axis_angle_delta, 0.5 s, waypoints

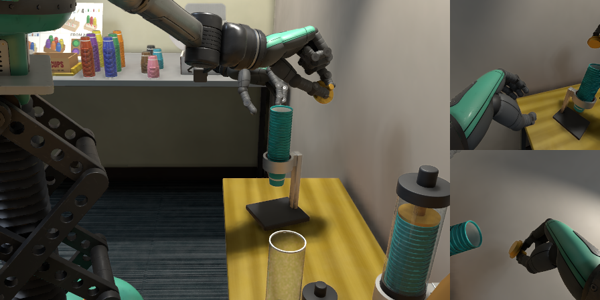R 482 -319 280, 67 -37 -64, 73 45 51, 0, tips 17 36 124, 16 56 125, 6 45 62, -10 43 56, -22 42 51. L 503 -72 172, -5 -70 -72, -90 34 -28, 41, tips 15 -19 124, 21 -75 125, 4 -75 125, -12 -76 122, -27 -78 109. Camera 76 -888 456, 35 85 -39, 93 -37 1

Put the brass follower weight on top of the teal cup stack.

right position: -1.3 2.3 0.4; rotation: -0.83 -0.30 0.46 18.3; gripper: 0.0; thumb: 0.3 2.0 -0.8; index: 0.3 -2.0 -0.9; middle: 0.0 -0.1 0.1; ring: 0.0 0.0 0.0; little: 0.0 0.0 0.0
left position: 0.0 0.0 0.0; gripper: 4.1; thumb: 0.0 0.1 0.0; index: 0.0 0.0 0.0; middle: 0.0 -0.1 0.0; ring: 0.0 0.0 0.0; little: 0.0 0.0 0.0
